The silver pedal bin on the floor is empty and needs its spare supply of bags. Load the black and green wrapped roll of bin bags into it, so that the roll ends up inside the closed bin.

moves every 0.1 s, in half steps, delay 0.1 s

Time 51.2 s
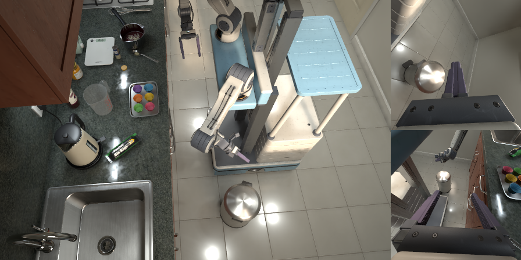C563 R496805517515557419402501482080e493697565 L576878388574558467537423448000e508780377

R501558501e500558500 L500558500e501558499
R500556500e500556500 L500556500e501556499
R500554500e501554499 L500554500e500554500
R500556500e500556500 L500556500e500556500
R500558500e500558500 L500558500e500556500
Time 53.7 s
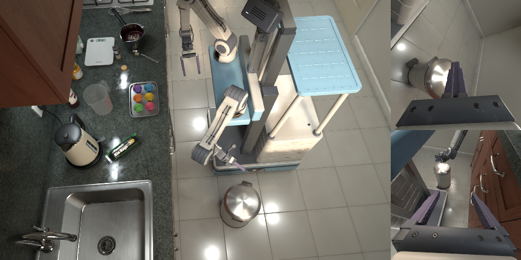C563 R496843517515557419402501482080e494734564 L576915388574558467537423448000e508816376

R500536500e504536498 L501536501e501536499
R501546499e503546500 L500548500e500548500
R500558500e497558503 L500558500e501558501
R500570500e492568506 L500570500e501566501
R500570500e492570506 L500570500e501568501
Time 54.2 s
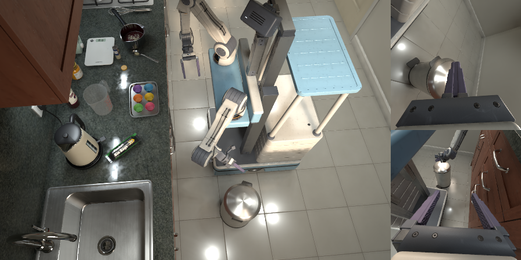C563 R496850517515557419402501482080e494741564 L576922388574558467537423448000e508823376

R500566500e495564503 L500566500e501564501
R500560500e499560501 L500560500e500558500
R500558500e500558500 L500558500e500558500
R500560500e500558500 L500558500e500558500
R501560501e499560501 L500560500e500560500
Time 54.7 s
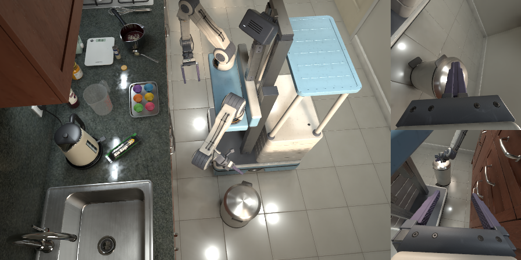C563 R496862517515557419402501482080e493753565 L576935388574558467537423448000e508836377

R501558501e500558500 L500558500e500558500
R500556500e503556500 L500556500e500556500
R500558500e501558499 L500558500e500556500
R500560500e500560500 L500560500e500558500
R500558500e501558499 L500558500e500558500
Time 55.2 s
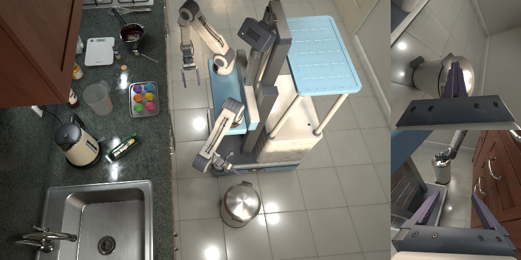C563 R496875517515557419402501482080e493767565 L576948388574558467537423448000e508849377

R500558500e500558500 L500558500e500558500
R500558500e500558500 L500558500e500558500
R500558500e500558500 L500560500e500558500
R500558500e500558500 L500560500e500558500
R500556500e500556500 L500558500e500556500
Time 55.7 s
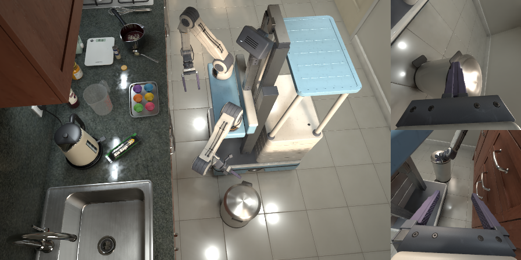C563 R496885517515557419402501482080e493776565 L576958388574558467537423448000e508859377

R500554500e500554500 L500554500e500554500
R500552500e501552499 L500552500e500550500
R500554500e500554500 L500552500e500552500
R500554500e500554500 L500554500e500552500
R500554500e500554500 L500554500e500552500
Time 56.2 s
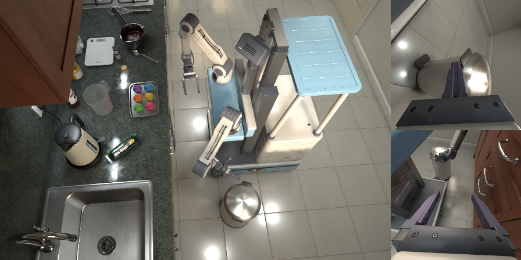C563 R496897517515557419402501482080e493789565 L576970388574558467537423448000e508871377

R500552500e504552498 L500550500e499550499
R500546500e511546494 L500544500e498546496
R500534500e511536494 L500534500e498536496
R500522500e508522497 L500522500
hold
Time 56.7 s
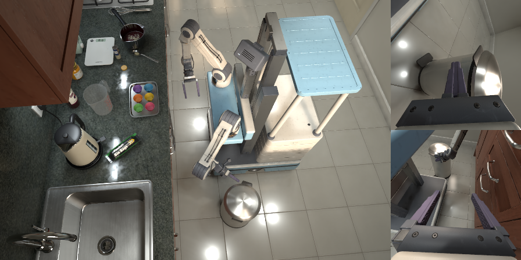C563 R496906517515557419402501482080e494797564 L576978388574558467537423448000e508879376

hold
hold
hold
L511500496507502498500
L525500493515504498500
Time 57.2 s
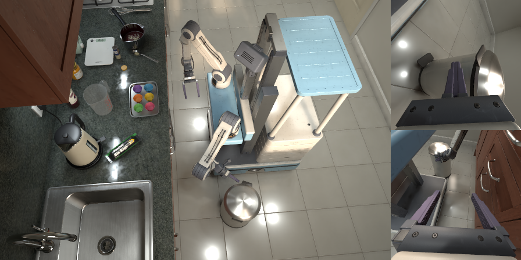C563 R496907517515557419402501482080e495798564 L576979388574558467537423448000e508880376

L543498485520504496500
L553496480520506496500
L557496475514506496500
L554492475508506499500
L543480479504506501500
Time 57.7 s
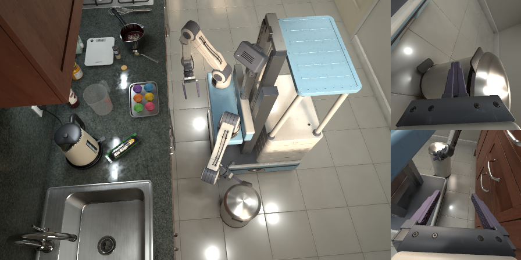C563 R496907517515557419402501482080e495798564 L584979385575560471534429439000e527878367

L527462484501506501500
L515444489501506501500
L506428487
L497408479500502503500
L489390467499502504500
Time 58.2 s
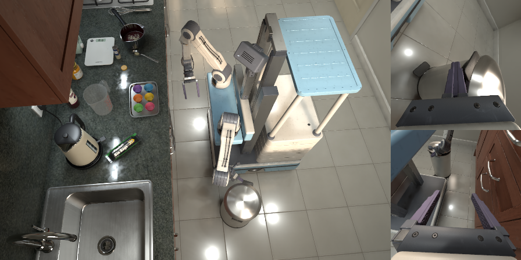C563 R496907517515557419402501482080e495798564 L589970382573561470532430436000e535867363

L479380455496500507500
L467380444495498506500
L454386438493496507500
L442394430493496507500
L429404424492498509500
